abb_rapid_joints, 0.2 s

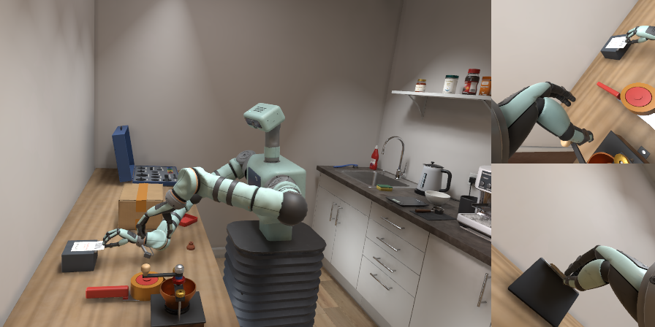R joints 65 13 -84 55 -20 -77 143, 673 -2 81, 86 1 -50, 50 1 86, 1, tips 13 34 105, 18 47 105, 4 48 105. L joints 61 94 -43 110 106 -73 48, 498 356 280, 0 0 -100, -99 17 0, 61, tips 12 -3 104, 18 -76 105, 3 -76 105. Torso joints 269. Base. Camera 532 1357 733, -27 -94 -21, -96 26 9
T_ROB_R: MoveAbsJ [65.3,13.1,-83.5,55.5,-20.1,-77.4,143.4], vmax, fine, tool0;
T_ROB_R: g_MoveTo 0.6;
T_ROB_R: Set_thumb [12.6,34.2,104.6];
T_ROB_R: Set_index [17.9,46.9,105.2];
T_ROB_R: Set_middle [3.8,48.0,104.8];
T_ROB_L: MoveAbsJ [61.1,94.0,-43.5,110.4,105.6,-72.8,48.1], vmax, fine, tool0;
T_ROB_L: g_MoveTo 60.7;
T_ROB_L: Set_thumb [12.3,-2.7,104.5];
T_ROB_L: Set_index [17.8,-75.8,105.1];
T_ROB_L: Set_middle [3.2,-76.1,104.7];
Set_torso [269.1];
Set_base [0.0,0.0,0.0];

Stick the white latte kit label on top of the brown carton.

T_ROB_R: MoveAbsJ [63.9,15.8,-81.8,63.4,-18.8,-81.2,140.5], vmax, fine, tool0;
T_ROB_R: g_MoveTo 0.0;
T_ROB_R: Set_thumb [14.6,51.2,96.6];
T_ROB_R: Set_index [16.9,31.9,100.2];
T_ROB_R: Set_middle [3.8,42.1,102.8];
T_ROB_L: MoveAbsJ [61.0,94.1,-43.5,110.5,105.6,-72.7,48.1], vmax, fine, tool0;
T_ROB_L: g_MoveTo 60.4;
T_ROB_L: Set_thumb [12.3,-2.8,104.5];
T_ROB_L: Set_index [18.0,-76.2,105.0];
T_ROB_L: Set_middle [3.6,-76.7,104.8];
